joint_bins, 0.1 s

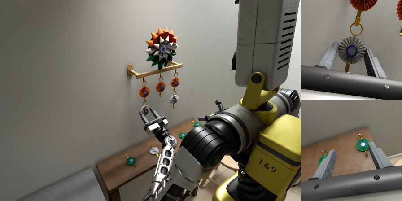R joints -13 44 -20 132 -9 -61 -125, 413 -262 139, 82 -9 -57, -11 -99 0, 68. L joints 7 28 -43 117 -82 -49 -87, 483 137 298, 94 0 35, 0 -100 0, 54. Torso joints 460. Camera -160 530 801, 72 -47 -50, -55 -83 -1

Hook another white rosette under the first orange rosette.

128 128 128 128 128 128 128 158 128 128 128 128 128 128 128 158 128
